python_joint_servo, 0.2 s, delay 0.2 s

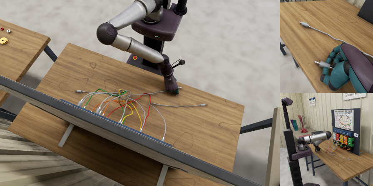R joints 17 83 53 123 19 -39 -54, 351 314 -3, -20 34 -92, 86 51 0, 2, tips 18 34 106, 18 58 108, 7 44 65, -10 41 58, -21 40 53. Torso joints 701. Base. Camera 837 254 998, -34 -14 -93, -39 92 0
arm.servo_j([0.291, 1.444, 0.929, 2.146, 0.330, -0.689, -0.944])
arm.gripper.move(0.002)
arm.move_thumb(0.018, 0.034, 0.106)
arm.move_index(0.018, 0.058, 0.108)
arm.move_middle(0.007, 0.044, 0.065)
arm.move_ring(-0.010, 0.041, 0.058)
arm.move_little(-0.021, 0.040, 0.053)
torso.move(0.701)
base.move(0.000, 0.000, 0.000)

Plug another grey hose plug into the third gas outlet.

arm.servo_j([0.290, 1.292, 1.046, 2.244, 0.522, -0.798, -0.874])
arm.gripper.move(0.000)
arm.move_thumb(0.021, 0.055, 0.094)
arm.move_index(0.023, 0.038, 0.095)
arm.move_middle(0.007, 0.045, 0.063)
arm.move_ring(-0.011, 0.042, 0.057)
arm.move_little(-0.021, 0.041, 0.052)
